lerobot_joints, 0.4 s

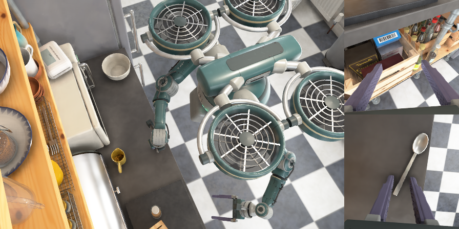R joints 68 -9 -80 57 -120 98 155, 351 16 929, 0 -17 -98, -100 0 0, 32. L joints -36 27 41 87 98 -68 99, 218 369 865, 66 -44 -61, -47 -88 13, 80. Torso joints 631. Camera 469 435 2260, -17 -37 -91, -92 40 1
{"right_j1.pos": 67.7, "right_j2.pos": -9.4, "right_j3.pos": -79.7, "right_j4.pos": 57.5, "right_j5.pos": -120.2, "right_j6.pos": 98.5, "right_j7.pos": 154.7, "right_grip.pos": 40, "left_j1.pos": -36.4, "left_j2.pos": 27.4, "left_j3.pos": 41.1, "left_j4.pos": 87.5, "left_j5.pos": 97.9, "left_j6.pos": -67.8, "left_j7.pos": 99.2, "left_grip.pos": 100, "t1.pos": 631.0}

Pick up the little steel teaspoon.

{"right_j1.pos": 67.5, "right_j2.pos": -8.5, "right_j3.pos": -79.8, "right_j4.pos": 59.4, "right_j5.pos": -120.3, "right_j6.pos": 98.7, "right_j7.pos": 155.3, "right_grip.pos": 0, "left_j1.pos": -36.4, "left_j2.pos": 27.4, "left_j3.pos": 41.1, "left_j4.pos": 87.5, "left_j5.pos": 97.9, "left_j6.pos": -67.8, "left_j7.pos": 99.2, "left_grip.pos": 100, "t1.pos": 631.0}
